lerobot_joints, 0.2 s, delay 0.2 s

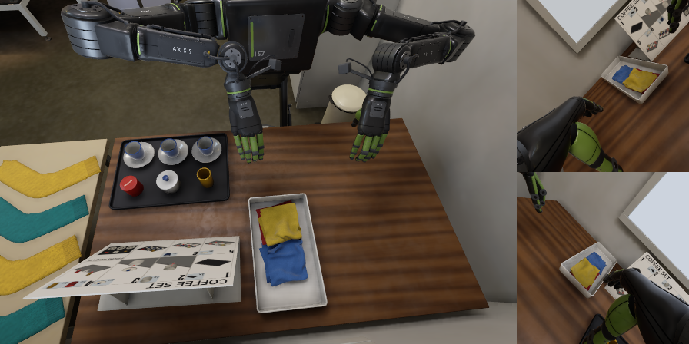R joints 119 42 -106 133 70 -72 84, 399 -95 240, 0 0 -100, 98 21 0, 96, tips 15 -12 123, 21 106 124, 4 106 125, -13 107 122, -28 104 102. L joints 84 65 -71 132 69 -79 51, 417 204 230, -1 0 -100, -97 26 1, 96, tips 15 12 123, 21 -102 125, 3 -106 125, -13 -107 122, -28 -104 102. Torso joints 395. Base. Camera 779 -118 802, -44 5 -90, 9 100 1
{"right_j1.pos": 118.7, "right_j2.pos": 42.2, "right_j3.pos": -106.1, "right_j4.pos": 133.3, "right_j5.pos": 70.3, "right_j6.pos": -71.7, "right_j7.pos": 84.4, "right_grip.pos": 100, "right_thumb_x.pos": 14.7, "right_thumb_y.pos": -12.3, "right_thumb_z.pos": 122.8, "right_index_x.pos": 21.4, "right_index_y.pos": 105.7, "right_index_z.pos": 123.8, "right_middle_x.pos": 3.6, "right_middle_y.pos": 105.8, "right_middle_z.pos": 125.4, "right_ring_x.pos": -12.9, "right_ring_y.pos": 107.1, "right_ring_z.pos": 121.9, "right_little_x.pos": -28.0, "right_little_y.pos": 104.2, "right_little_z.pos": 102.3, "left_j1.pos": 83.8, "left_j2.pos": 65.4, "left_j3.pos": -70.6, "left_j4.pos": 131.9, "left_j5.pos": 68.7, "left_j6.pos": -78.8, "left_j7.pos": 51.4, "left_grip.pos": 100, "left_thumb_x.pos": 14.6, "left_thumb_y.pos": 12.5, "left_thumb_z.pos": 122.8, "left_index_x.pos": 20.7, "left_index_y.pos": -102.0, "left_index_z.pos": 125.4, "left_middle_x.pos": 3.5, "left_middle_y.pos": -106.0, "left_middle_z.pos": 125.4, "left_ring_x.pos": -12.9, "left_ring_y.pos": -107.2, "left_ring_z.pos": 122.0, "left_little_x.pos": -27.9, "left_little_y.pos": -104.5, "left_little_z.pos": 102.0, "t1.pos": 394.9, "forward.pos": 0.0, "left.pos": 0.0, "turn_left.pos": 0.0}

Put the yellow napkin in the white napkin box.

{"done": true}
